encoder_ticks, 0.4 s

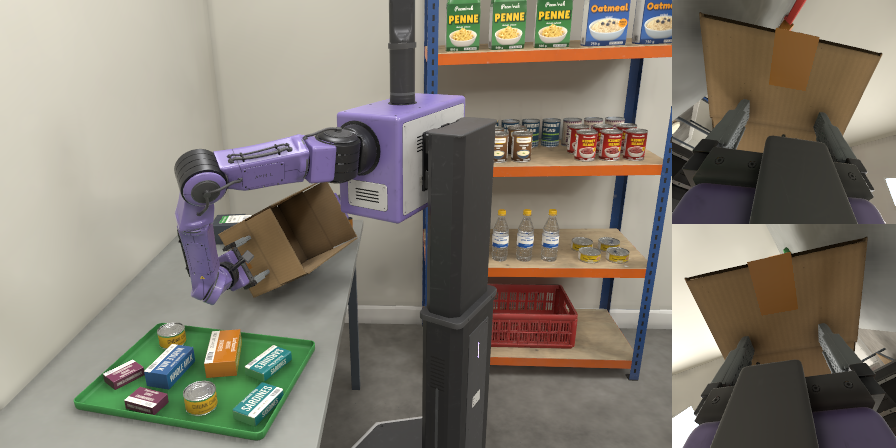R joints 48 57 92 93 11 -62 9, 424 -96 158, -1 100 -7, -49 -7 -87, 94. L joints 99 61 18 101 63 -77 -24, 388 216 160, 23 -97 -6, 49 7 87, 94. Torso joints 826. Base. Camera -673 1216 777, 57 -74 -35, -80 -60 -4
2592,2698,3093,3102,2172,1347,2150,94,3172,2744,2248,3194,2766,1173,1776,94,826,0,0,2048

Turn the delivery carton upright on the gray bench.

2679,2724,2999,3157,2147,1459,2402,94,3248,2700,2181,3221,2766,1253,2026,94,826,0,0,2048
